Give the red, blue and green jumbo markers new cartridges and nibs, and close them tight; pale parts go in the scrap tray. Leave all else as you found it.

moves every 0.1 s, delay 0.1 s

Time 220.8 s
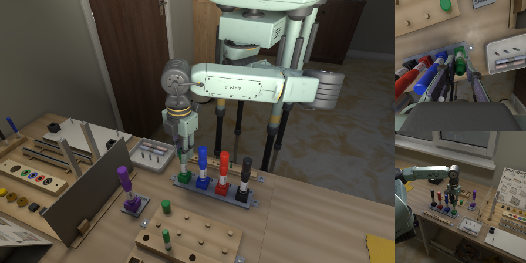C538 R488621378500600500410500544023e578570385

R500499500500441500500
R500499500500442500500
R500499500500442501500e501489505
R500499500500442501500e501494503
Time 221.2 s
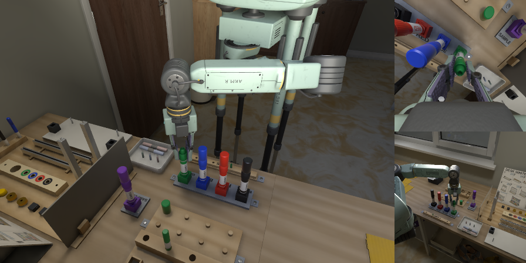C538 R488621378500600500413500451023e578563387

R500499500500441501500e500501500
R499499500500441501500e500498501
R499499500500442501500e500503499
R499499500500441501500e501501500
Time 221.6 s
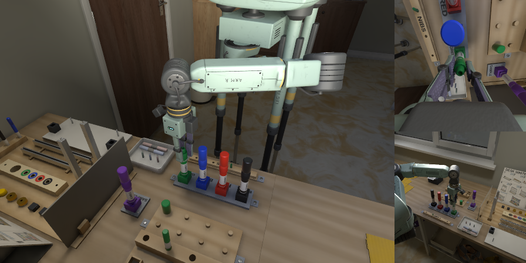C538 R488621378500600500470500404023e578563387

R500499500500442501500e501499501
R500499500500443501500e501499501
R500499500500442501500e501502500
R499500500500442501500e501501500
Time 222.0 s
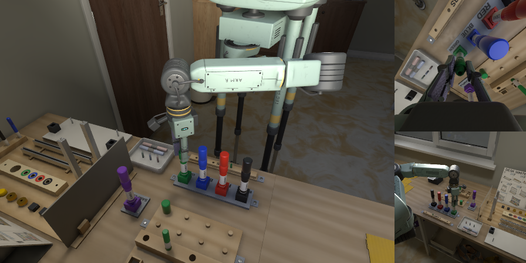C538 R488620377500600500554500416023e578563387

R499500500500443501500e501501500
R499500500500442501500e501501500
R499500500500442501500e501497502
R499500500500442501500e501500501
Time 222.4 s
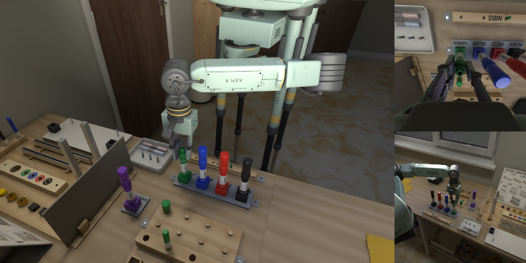C538 R488620378500600500600500495023e578562388

R499500500500442501500e501499501
R499500500500441501500e501503499
R499500500500442500500e502496502
R499500500500446500510e500494503
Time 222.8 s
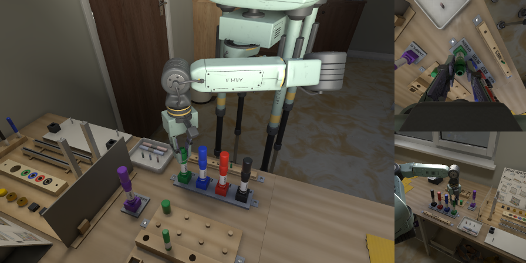C538 R488620378500600500576500565023e578561388

R499500500499463501509e501497502
R500500499499486501500
R501500500500518500500
R500500500500544500500
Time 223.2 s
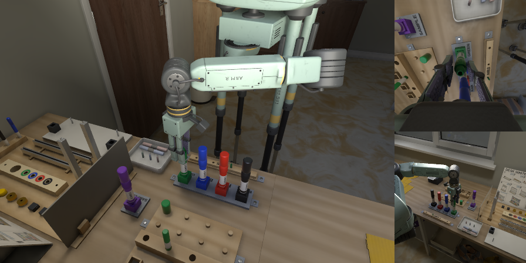C538 R488620378500600500568500574032e578562388

R500500500500556500500
R500500500500559500500e498524491
R500500500500559500500
R500501500499558500500
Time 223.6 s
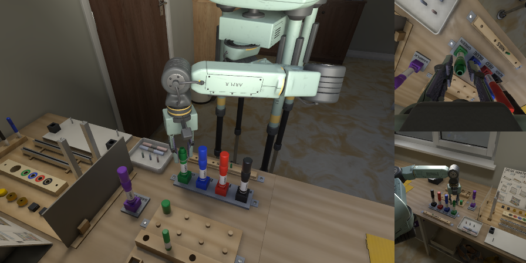C538 R488620377499600500600501507032e578571384

R500500500499558499500e498511496
R500500500500558499500e498500499
R500500500500558500500
R500500500500558500500e501498501
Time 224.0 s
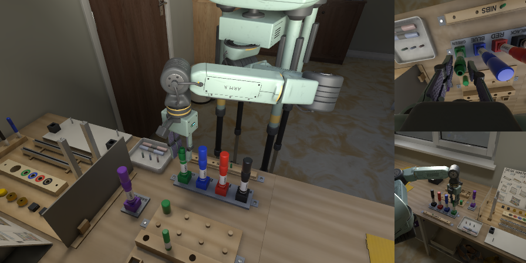C538 R488620378499600500562500422032e577574383

R500501500500557500500e500497501
R500500500500558500500e501501500
R500500500500559500500e500500500
R500500500499559500500
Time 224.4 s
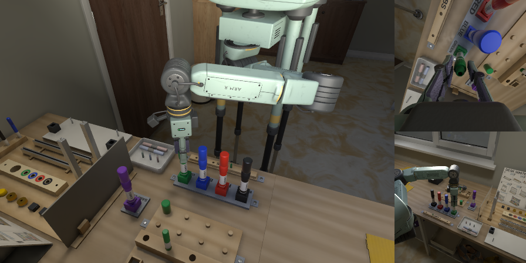C538 R488620377500600500482500402032e577574384

R500500500499557500500e501497501
R500500500500559500500e501497501
R500500500500558500500e500500500
R500500500500558500500e499500500
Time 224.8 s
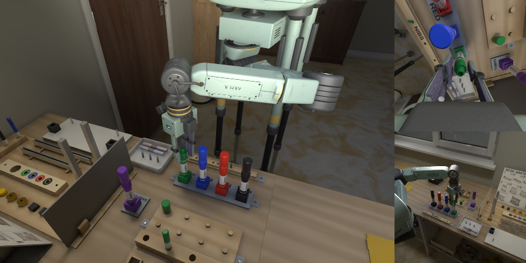C538 R488620377500600500420499441032e577574384

R500500500500558500500
R500500500500559500500e500497501
R500500500500558500500
R500499500499559500500e498502499
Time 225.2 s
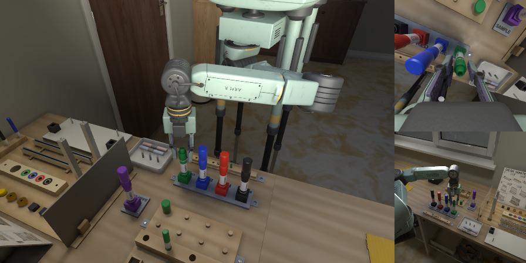C538 R488620377499600500406499533032e577574384

R500500500499559500500e500497501
R500500500499554500468
R500500501500536500500
R500501500500517500500
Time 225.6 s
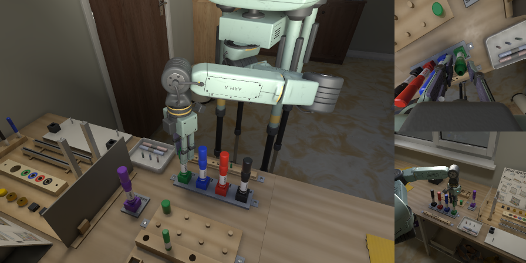C538 R488620378499600500442500582026e577576383

R500500500500505499500
hold
hold
hold
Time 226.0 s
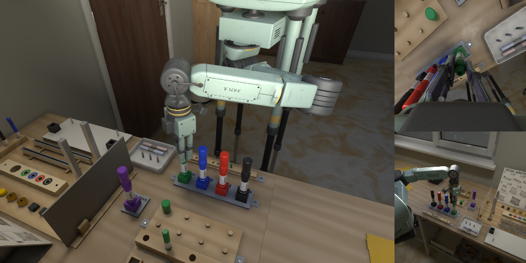C538 R488620378500600500446500584023e577576383

hold
R500500499500476500500
R500499499500452500500e504481506
R500499500500442500500
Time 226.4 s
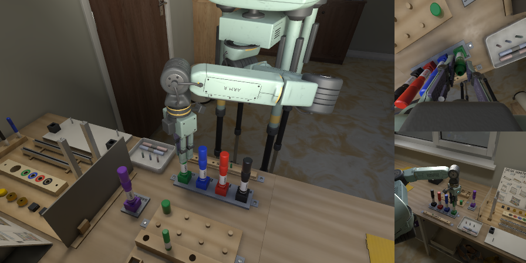C538 R488620378500600500415500553023e577572384

R500499500500442500500
R500499500500441500500
R500499500500441500500
R500500500500443501500e502491504
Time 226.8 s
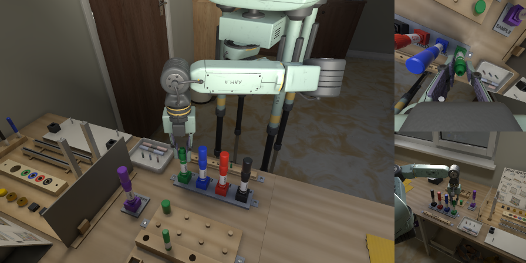C538 R488620377500600500402500480023e578563387

R500500500500441501500e502496502
R500500500500441501500e501502500
R500500500500441501500e501500501
R500500500500441501500e501504499
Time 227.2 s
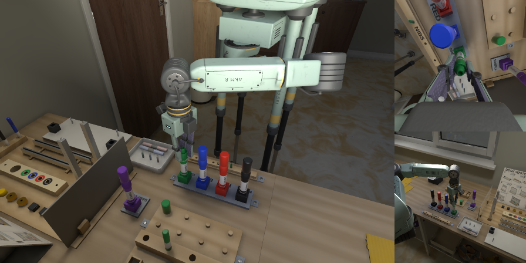C538 R488620377500600499452500412023e578562387

R500500500500442501500e501501500
R500500500500441501500e501499501
R500500500500440501500e501499501
R499500500500442501500e501501500
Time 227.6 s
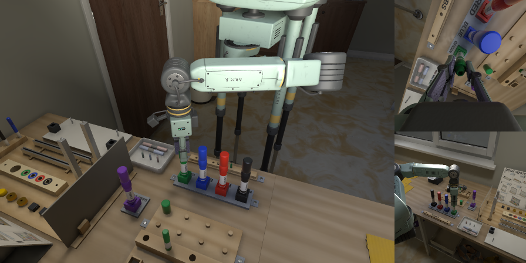C538 R488620378500600500546500411023e578562387

R499500500500442501500e501501500
R499500500500441501500e501501500
R499500500500441501500e501501500
R499500500500441501500e501502500
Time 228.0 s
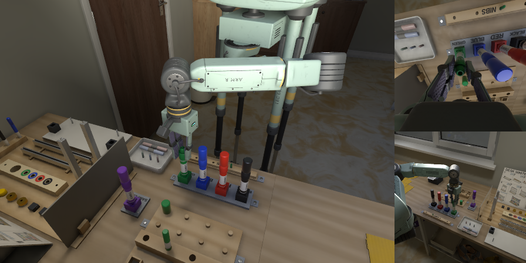C538 R488620378500600500597500477023e578562387

R499500500500441501500e501502500
R499500500500441501500e501502500
R500500500500441500500e501500500
R500500500500441500500
